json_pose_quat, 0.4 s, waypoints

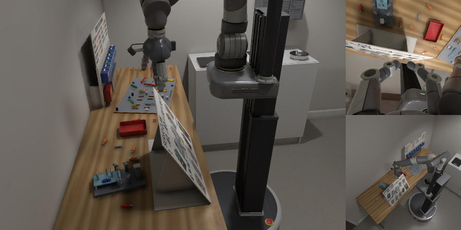R 373 305 1190, 2 -7 -100, 31 -95 7, 18, tips 0 -21 176, 30 125 157, 0 20 178, -30 125 157. Base. Camera 289 1281 1611, 3 -87 -50, -100 -2 -4
{"arm": {"position": [0.373, 0.305, 1.190], "rotation": [0.034, 0.987, 0.156, 0.004], "gripper": 0.018, "thumb": [0.000, -0.021, 0.176], "index": [0.030, 0.125, 0.157], "middle": [0.000, 0.020, 0.178], "ring": [-0.030, 0.125, 0.157]}, "base": [0.000, 0.000, 0.000]}

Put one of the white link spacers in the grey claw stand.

{"arm": {"position": [0.361, 0.294, 1.202], "rotation": [0.040, 0.987, 0.155, 0.000]}}
